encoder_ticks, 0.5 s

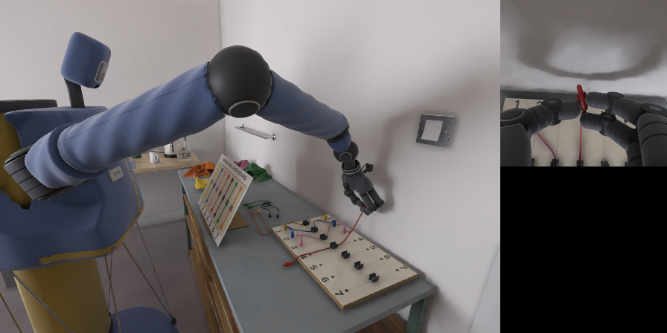R joints 115 25 -127 80 -47 7 -135, 1051 -155 152, 46 11 -88, 25 -97 0, 1, tips 0 -15 158, 15 12 160, -15 6 159. Torso joints 562. Base. Camera 519 -889 566, 13 95 -29, 99 -14 -1
3361,2328,604,2962,1515,2128,517,1,0,-15,158,15,12,160,-15,6,159,562,0,0,2048

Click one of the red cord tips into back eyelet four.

3340,2329,602,2962,1529,2113,516,0,0,-14,157,15,10,159,-15,7,159,562,0,0,2048
